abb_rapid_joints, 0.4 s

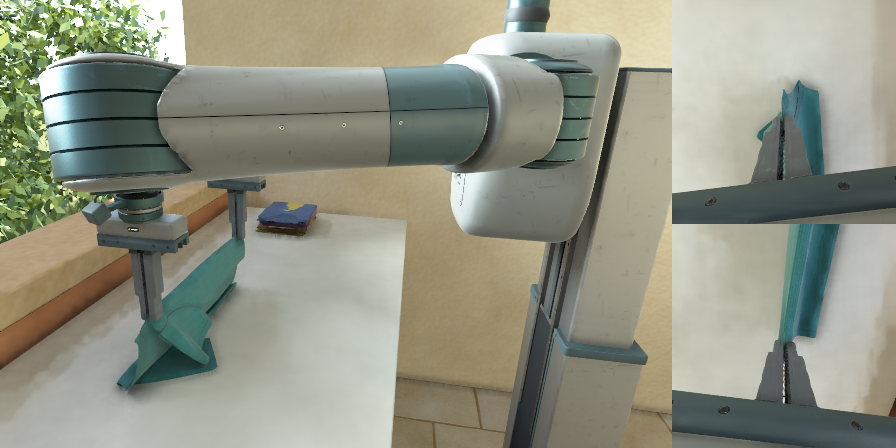R joints 89 38 -102 100 -93 77 -27, 614 -200 952, 0 0 -100, 100 -1 0, 4. L joints 90 36 -104 99 87 -76 -27, 615 189 953, 0 0 -100, 100 0 0, 4. Torso joints 788. Base. Camera 215 797 1339, 15 -94 -32, -99 -17 3
T_ROB_R: MoveAbsJ [88.7,37.9,-101.9,99.8,-93.4,77.3,-27.0], vmax, fine, tool0;
T_ROB_R: g_MoveTo 3.5;
T_ROB_L: MoveAbsJ [89.8,36.2,-103.6,99.3,87.5,-76.5,-26.6], vmax, fine, tool0;
T_ROB_L: g_MoveTo 3.7;
Set_torso [787.7];
Set_base [0.0,0.0,0.0];

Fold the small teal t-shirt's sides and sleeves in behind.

T_ROB_R: MoveAbsJ [89.6,35.4,-100.6,92.5,-91.1,78.9,-32.2], vmax, fine, tool0;
T_ROB_R: g_MoveTo 3.6;
T_ROB_L: MoveAbsJ [90.6,33.8,-102.1,92.2,89.7,-78.1,-31.8], vmax, fine, tool0;
Set_base [0.0,0.1,0.0];
